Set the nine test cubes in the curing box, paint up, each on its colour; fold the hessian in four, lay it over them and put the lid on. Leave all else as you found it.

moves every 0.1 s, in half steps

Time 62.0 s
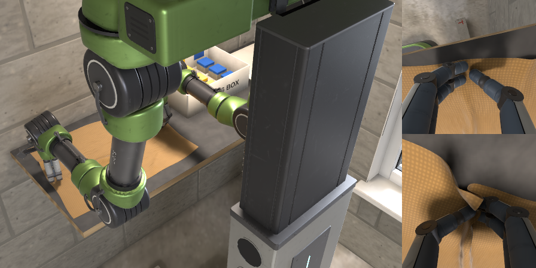C539 R466753577501600500587499450000t500501638i512512644m488512644e541693506 L395752511501600499458501591001t500508645i512491647m488489647e460694432

R501504498i500482492m500481492 L500510500t500496500i500505500
Rt500515492 L500512500t500495500i500505500
Lt500495500i500501500
Rm500481491 Lt500494497i500505498m500506498
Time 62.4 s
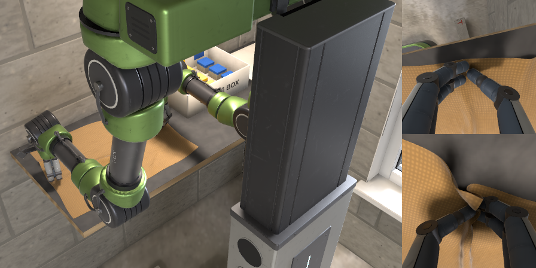C539 R466753577501600500587499450000t500501638i512511644m488512645e541693506 L395752511500600499458501591000t500505646i512491647m488489647e460693432

R500506500t500516491 Lt500483490i500516493m500515494
Ri500481491m500480490 Lt500474482i500525487m500522489
Lt500474482i500527487m500522488
Lt500478484i500525487
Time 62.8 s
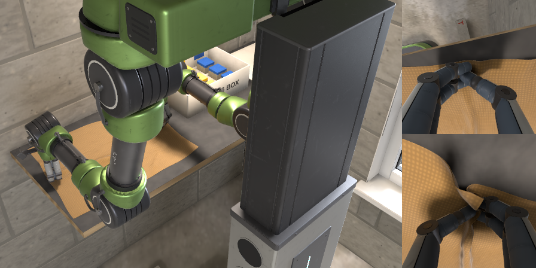C539 R466753577501600500587499450000t500502638i512512645m488512645e541693506 L395753511500600499458501591000t500495640i512496645m488497644e460693432

L499508502t500481486i500523488
Lm500518490
hold
L499502502t500483488i500520490m500517491
L501486503t500500498i500504497m500501498
L503468505t500533507i500474504m500473504
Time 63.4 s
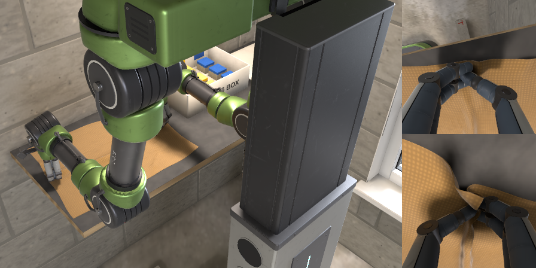C539 R466753577501600500587499450000t500502638i512512645m488512645e541693506 L395752511501600499458501591000t500498640i512496645m488495644e460694432

L510460514t500548506i500457502m500457503
R505504497 L518462523t500551505i500460503m500461503
L524476529i500472499m500473499
L524484529
